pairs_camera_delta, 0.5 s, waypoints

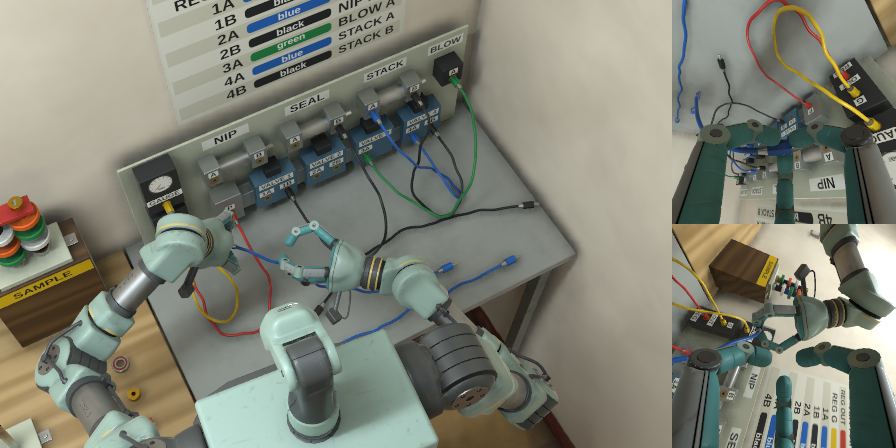R -95 53 1655, -97 -20 13, 4 -65 -76, 30, tips 0 -23 133, 20 11 132, -20 11 133. L -209 39 1732, 18 5 98, -97 15 17, 14, tips 0 15 130, 14 -5 131, -15 -7 130. Base. Camera 1761, -1 -51 -86

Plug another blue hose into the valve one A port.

R: position x=+0 y=+0 z=+0 rotation rx=-0.2 ry=+0.6 rz=+0.1 grip=-1 thumb thumb_x=+0 thumb_y=+0 thumb_z=-1 index index_x=+0 index_y=+0 index_z=+0 middle middle_x=+0 middle_y=+0 middle_z=-1 | L: position x=-1 y=-1 z=-1 rotation rx=+0.5 ry=+0.5 rz=+0.6 grip=-14 thumb thumb_x=+0 thumb_y=-3 thumb_z=-1 index index_x=-10 index_y=+1 index_z=-5 middle middle_x=+11 middle_y=+5 middle_z=-7 | base forward=+0 left=+0 turn_left=+0.0
